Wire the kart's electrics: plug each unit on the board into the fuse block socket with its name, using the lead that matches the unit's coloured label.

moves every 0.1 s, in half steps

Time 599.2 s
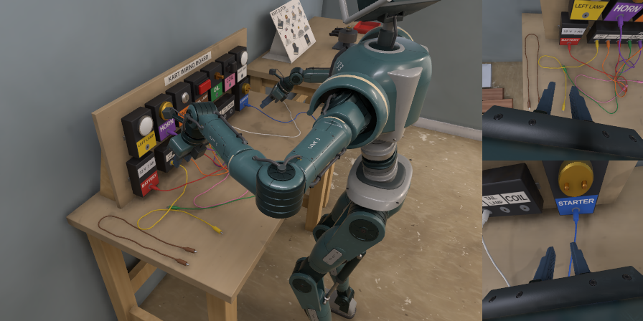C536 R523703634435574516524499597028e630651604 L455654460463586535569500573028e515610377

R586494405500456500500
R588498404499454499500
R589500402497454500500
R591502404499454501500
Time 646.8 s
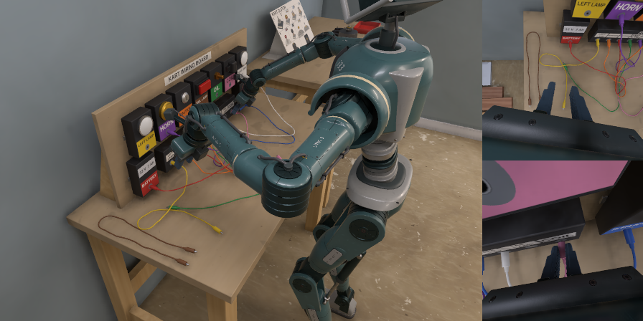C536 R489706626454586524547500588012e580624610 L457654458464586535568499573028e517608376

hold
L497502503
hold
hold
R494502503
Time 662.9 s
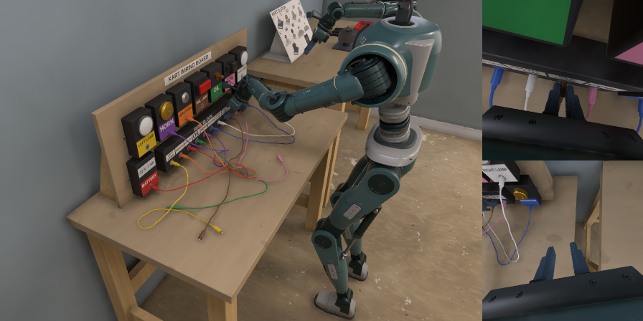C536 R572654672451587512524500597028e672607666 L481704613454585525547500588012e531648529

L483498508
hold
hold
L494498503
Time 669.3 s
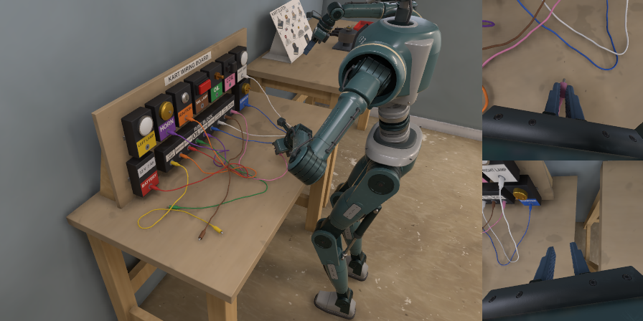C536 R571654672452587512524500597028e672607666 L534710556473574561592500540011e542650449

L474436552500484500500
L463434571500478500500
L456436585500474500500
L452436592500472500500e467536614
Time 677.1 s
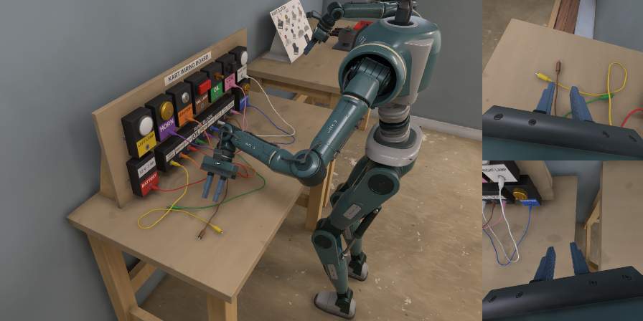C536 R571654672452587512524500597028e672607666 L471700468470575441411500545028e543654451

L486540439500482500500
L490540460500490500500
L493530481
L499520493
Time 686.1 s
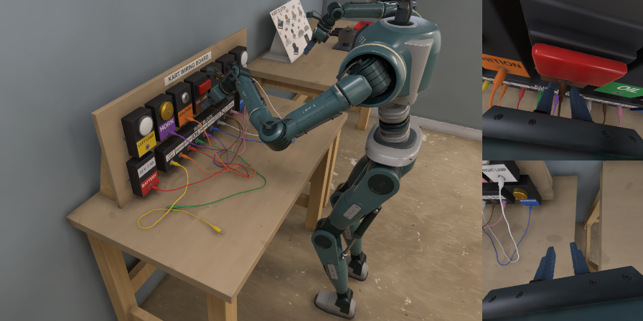C536 R571654672452587512524500597028e672607666 L462669575437570534548500588028e523651489

L516482479500498497500
L520476462497496494487
L515480437496492490500
L508488413493486487500
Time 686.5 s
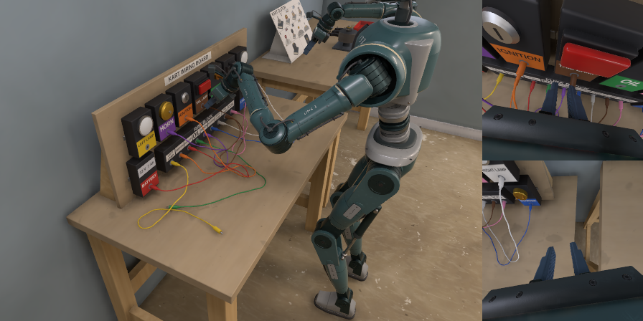C536 R571654672452587512524500597028e672607666 L465665565440574530544500590015e523650483

L498502390492482483500e505480432
L489512378492480480500
L487522372492480477500
L488530374492480477500
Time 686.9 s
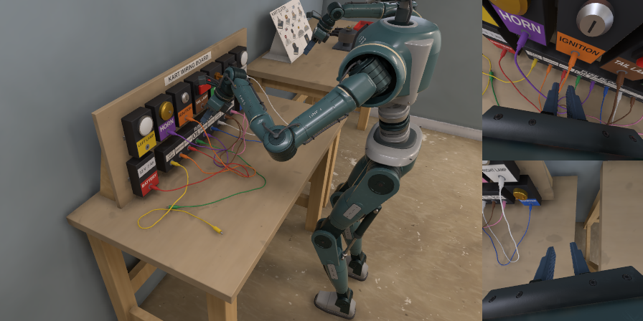C536 R571654672452587512524500597028e672607666 L463668540448584517531500595015e525646469

L488534374492480477500
L488536374495480477500
L488536377495480477500
L488536377495482477500
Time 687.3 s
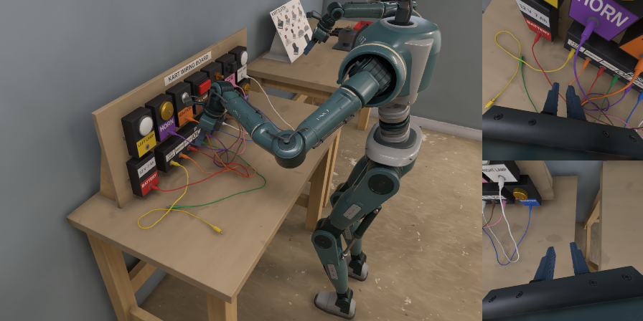C536 R571654672452587512524500597028e672607666 L460676514461592507517500598015e530642456

L488538377498482477500
L489540381498480477500
L493552397498482480500
L494568415499486484500
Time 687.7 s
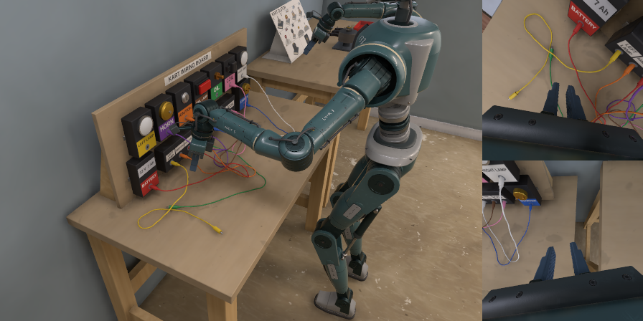C536 R571654672452587512524500597028e672607666 L457686490475597501505500600015e533639449

L496586440499488490500
L497598459499490493500
L499592479499494496500
L499578487
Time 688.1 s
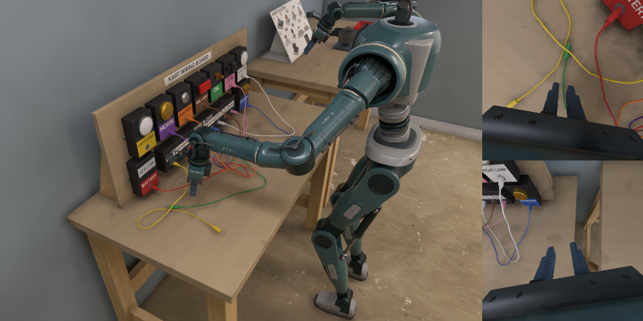C536 R571654672452587512524500597028e672607666 L456705483480598500499500600015e535643450

L500552494
L500528497
L499510501500500500500
hold
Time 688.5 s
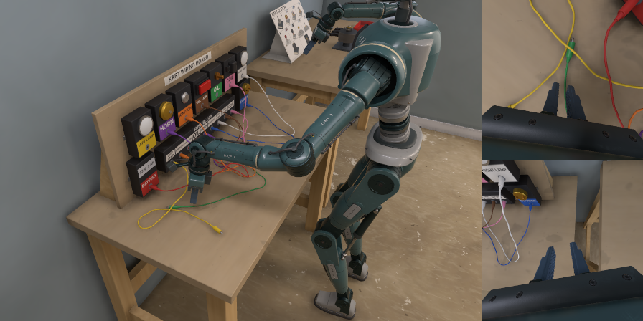C536 R571654672452587512524500597028e672607666 L456711482480598500499500600015e535646452

L500500500
hold
L500500500500498500500
L497504503500490500500
L494510505500482500500
L491518505499474501500
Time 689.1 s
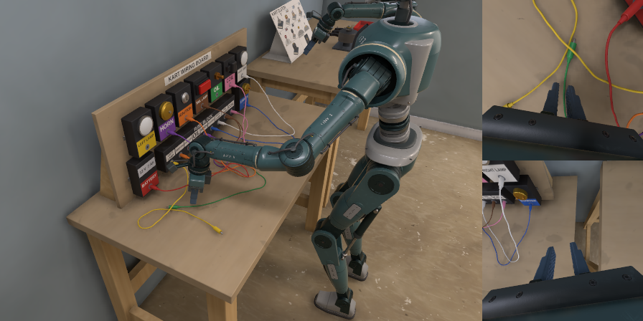C536 R571654672452587512524500597028e672607666 L455712483480598498492500600015e535647453

L491524505499470501500
L494528503500480500500e492508518
L497526503500492500500
L499520501
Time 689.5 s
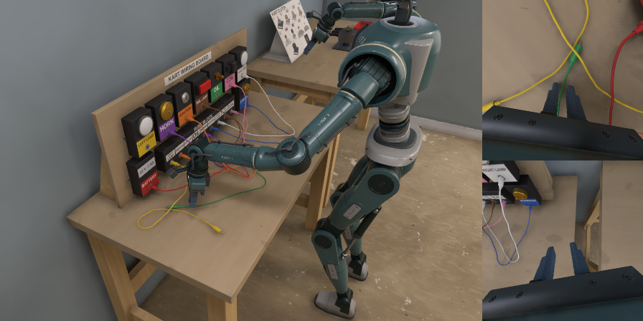C536 R571654672452587512524500597028e672607666 L454717483480598495478500598015e533649457

L501516501
hold
hold
L499500499
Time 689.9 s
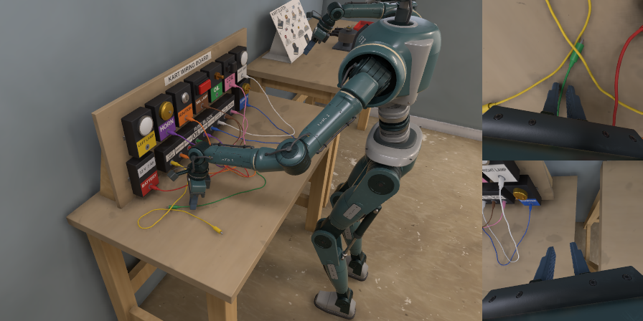C536 R571654672452587512524500597028e672607666 L454719484480598495478500598015e533650458

L499500499500500500485
hold
hold
hold
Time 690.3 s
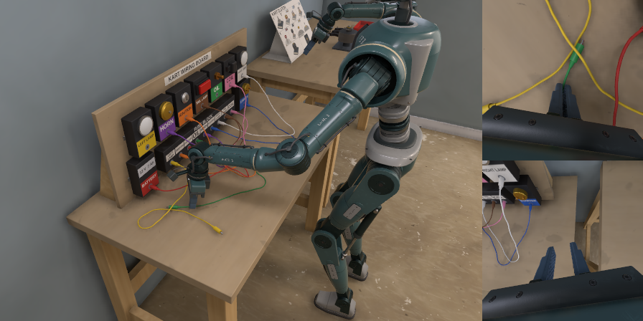C536 R571654672452587512524500597028e672607666 L454719483480598495478500598003e533650458

hold
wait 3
L507496502500498500500
L518492505
L531490507500496500500
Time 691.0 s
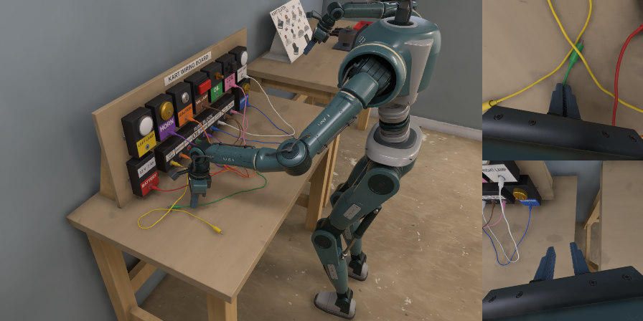C536 R571654672452587512524500597028e672607666 L456718484480598495477500597003e534650457

L542490510500496500500
L551494513500494500500
L555500514500494500500
L552504511500494500500
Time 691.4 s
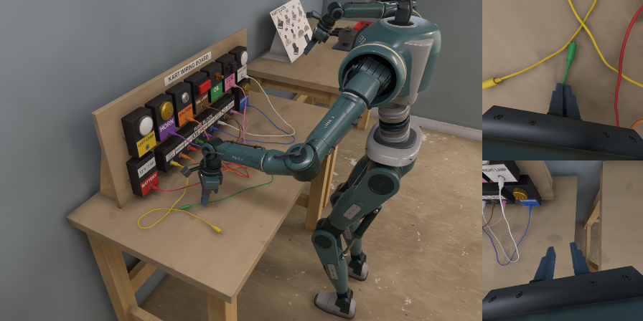C536 R571654672452587512524500597028e672607666 L466717486480598494473500596003e539649450

L548506510
L535508508501498499500
L521510505501498499500
L508506503
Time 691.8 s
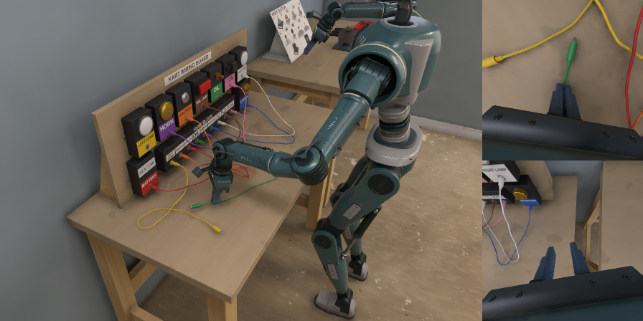C536 R571654672452587512524500597028e672607666 L473718488480598494471500596003e543649446

L503502500500500500513
L500500500
hold
hold
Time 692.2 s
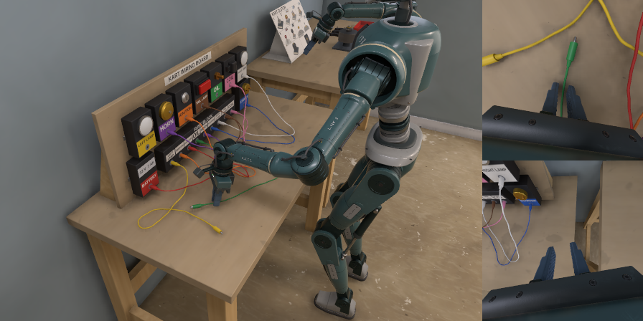C536 R571654672452587512524500597028e672607666 L474719488480598494471500596016e543649446

L500498500
L500490500
L500478500499500501512
L494470500497502508500
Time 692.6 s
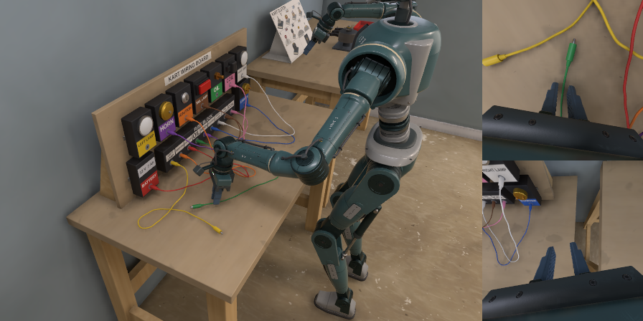C536 R571654672452587512524500597028e672607666 L474716488479598494471500596022e543648445

L489468497494506517500
L480476494491512531500
L475486491490518542500
L472490494490520548500
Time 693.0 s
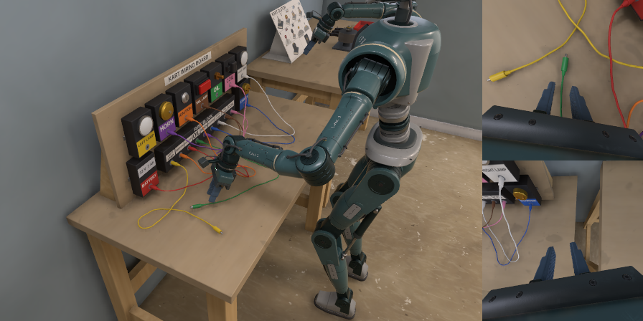C536 R571654672452587512524500597028e672607666 L469711486456589491481500598028e545645441

L473490495492520546500
L479490498493518539500
L484492498496512528500
L492496500498506516500
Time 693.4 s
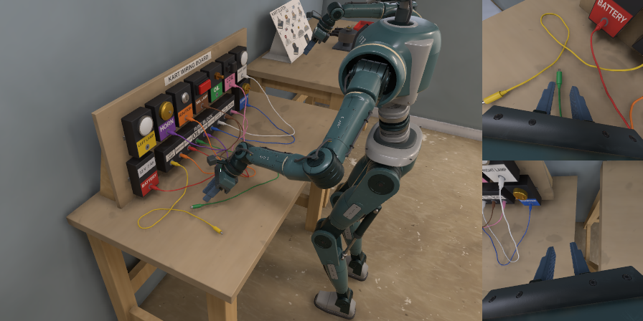C536 R571654672452587512524500597028e672607666 L465709486434575494491500600028e550644437

hold
L500500500
hold
L499502499
L493508496500492500500
L486516494500484500500
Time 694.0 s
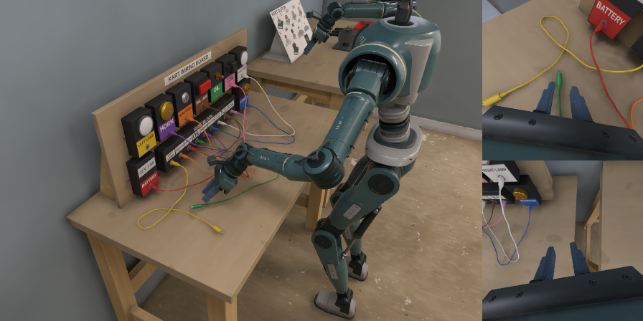C536 R571654672452587512524500597028e672607666 L465710486434574493490500599028e550645438

L478524491500478500500
L473530489499474501500
L475530491499480501500
L480526494500490500500
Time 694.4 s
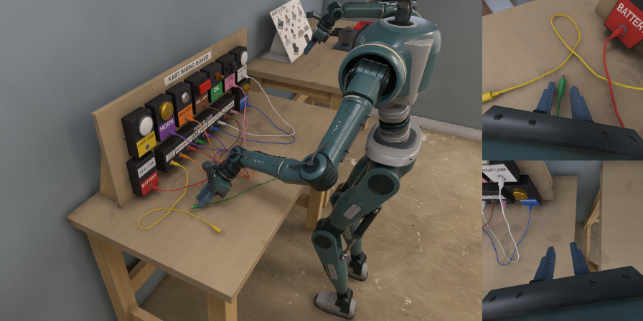C536 R571654672452587512524500597028e672607666 L460715484435574482474500597028e549653445

L485518492
L489512497
L493506498
hold
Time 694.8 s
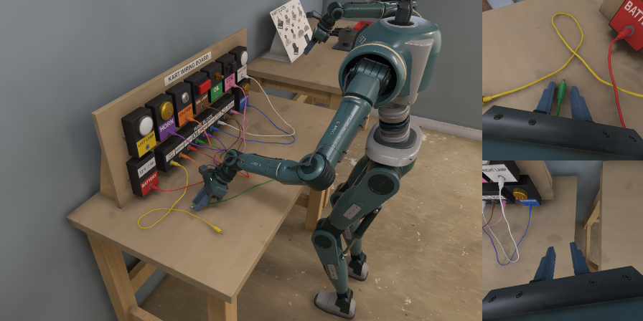C536 R572654672452587512524500597028e672607666 L457718483436574482473500596028e548655447

hold
L499504499500500500472
hold
hold
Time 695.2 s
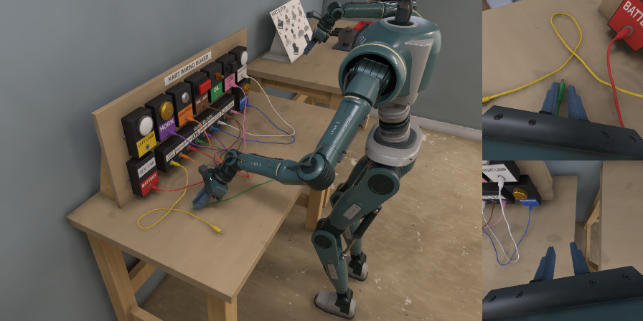C536 R571654672452587512524500597028e672607666 L457718484435574482473499596013e548655447

hold
hold
hold
L500496497
L500484497
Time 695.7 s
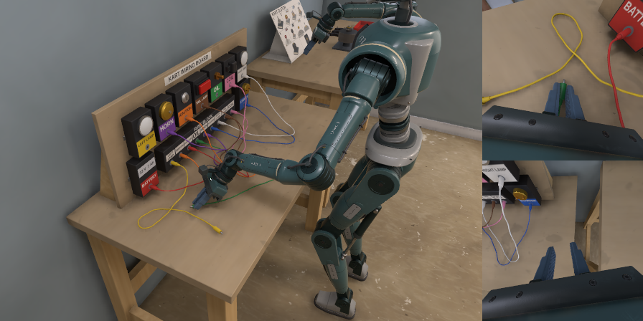C536 R571654672452587512524500597028e672607666 L457718483435574482473500596012e548655447

L500462500e493478484
L501442504500502500500e491468479
L503420509500504500500e491460473
L502404514500506500500e491454473
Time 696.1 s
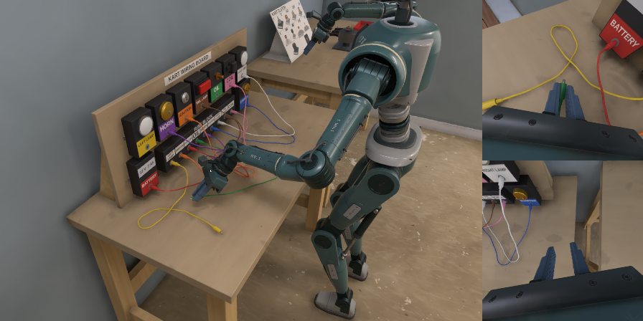C536 R571654672452587512524500597028e672607666 L457707484435574483474500597012e546649443

L505394523500508500500
L507396534500512500500
L514410556500514500500
L520430577500516500500
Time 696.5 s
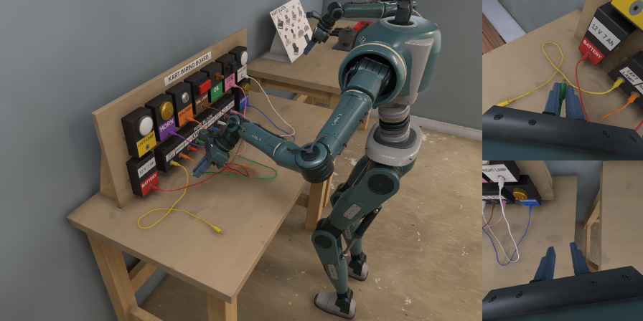C536 R571654672452587512524500597028e672606666 L460686491434574488482500598012e544641440

L527452598500520500500
L531466611501522499500
L532472618501522499500
L535474621500522500500e466534565
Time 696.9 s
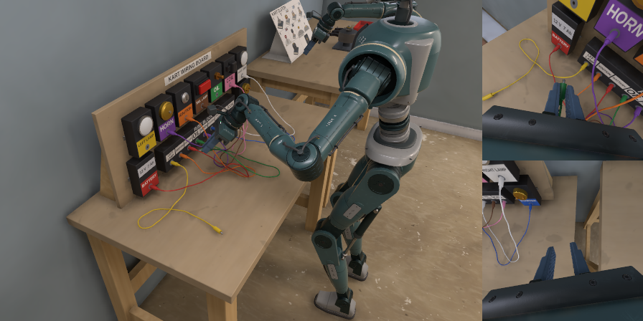C536 R571654672452587512524500597028e672606666 L466677513433574498496500600012e539647449

L535474621500522500500e464530570
L536474623500524500500e465526577
L535472621500524500500
L536472620500522500500
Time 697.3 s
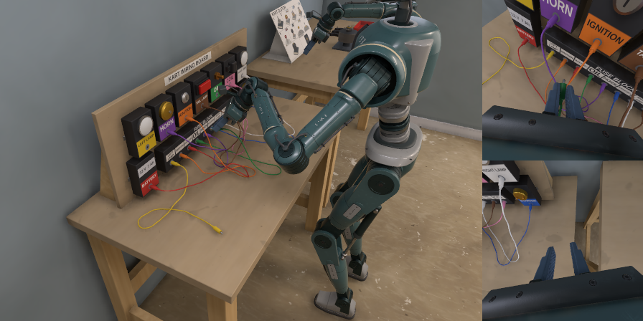C536 R571654672452587512524500597028e672607666 L474671538433574509513500599012e532653465

L536476620500522500500
L536480620500524500500
L536490620500524500500
L535498621500524500500e486502587
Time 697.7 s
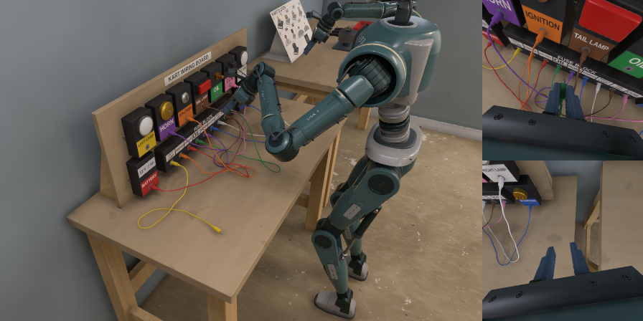C536 R571654672452587512524500597028e672607666 L482667563436574519529501596012e528656484

L532510618500524500500e492500582
L528516614501522499500e498500576
L513518598501518499500
L493514580500514500500
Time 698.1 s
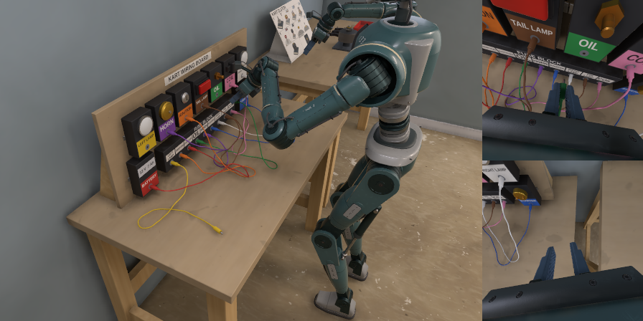C536 R571654672452587512524500597028e672607666 L488670586440575528543501590012e527656500

L474508557500510500500
L468504539
L470500520
L480500511
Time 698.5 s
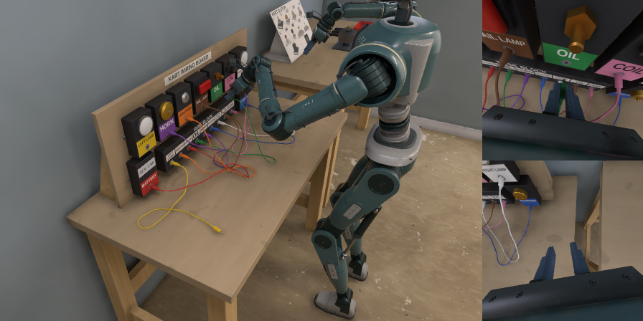C536 R571654672452587512524500597028e672607666 L483671596441575531547501588012e527653508

hold
hold
hold
hold
L496500501
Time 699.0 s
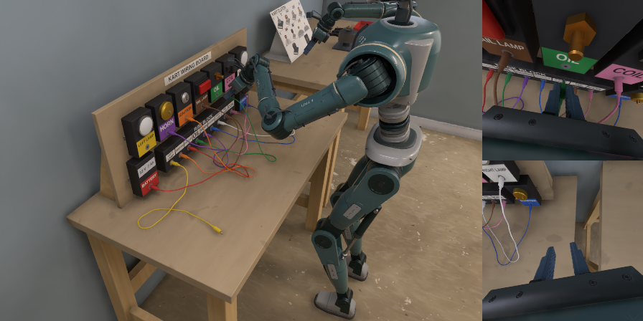C536 R571654672452587512524500597028e672607666 L482671596441575531547501588012e526653508

L491498503500502500500
L486496505
L481496507501502499500
L480498508
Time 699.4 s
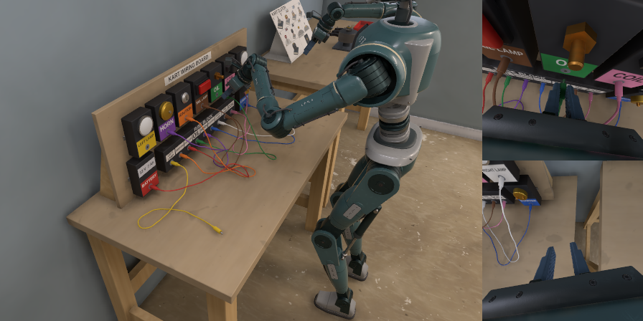C536 R571654672452587512524500597028e672607666 L479670597442575532548500588012e526652509

L480498508
L481498509
L483500511
L483500511
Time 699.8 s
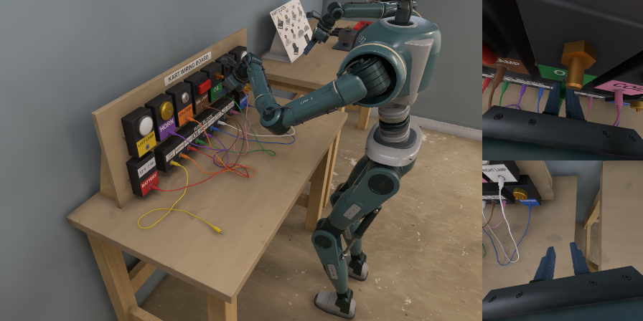C536 R571654672452587512524500597028e672607666 L475670599442575532548500588012e525650512

L481500509501500501500
L479500509
L477500511
hold
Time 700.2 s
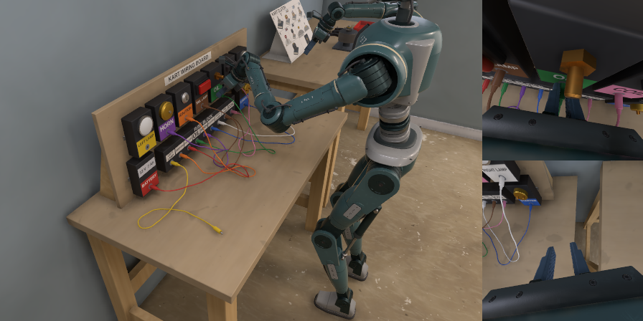C536 R572654672451587512524500597028e672607666 L474670600443576532548500588012e525649513

hold
hold
L494500503
L501500499
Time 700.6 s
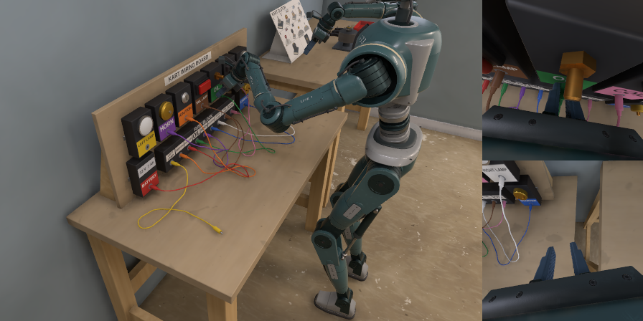C536 R571654672452587512524500597028e672607666 L474670600442575532548500588012e525650513

L503498497
hold
hold
L504498499500500500516
hold
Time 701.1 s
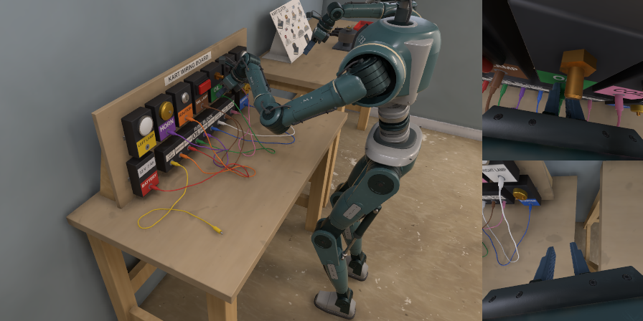C536 R571654672452587512524500597028e672607666 L474670600442574533548500588014e525650512

hold
hold
hold
L503496497
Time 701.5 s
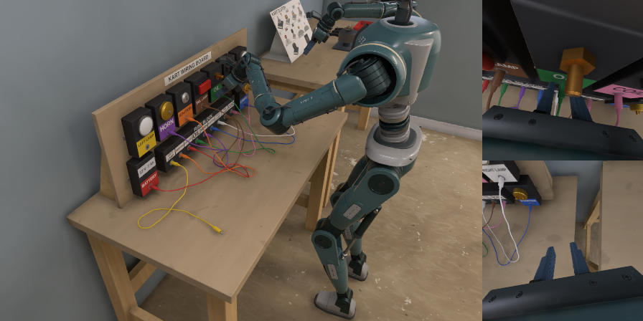C536 R571654672452587512524500597028e672607666 L474670600442574533548500588028e525650512

L509488492500498500500
L515480481500494500500
L518474467500488500500
L514476442499474501500e495500477
